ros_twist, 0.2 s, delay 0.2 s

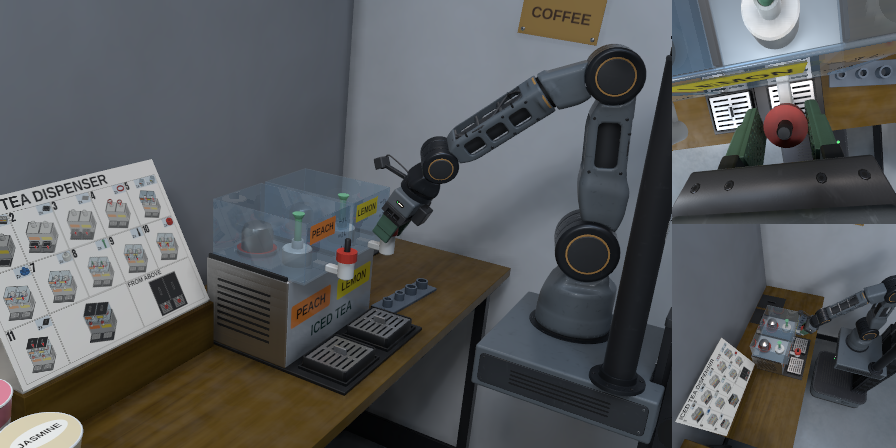R 430 81 246, 50 0 -87, 0 -100 0, 43. Base. Camera -190 1323 733, 49 -81 -33, -84 -53 6

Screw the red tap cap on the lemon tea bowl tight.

twist: {linear: {x: 0.016, y: -0.034, z: -0.001}, angular: {x: 0.00, y: 0.00, z: 0.00}}
gripper: {position: 0.042}
cmd_vel: {linear: {x: 0.000, y: 0.000}, angular: {z: 0.01}}
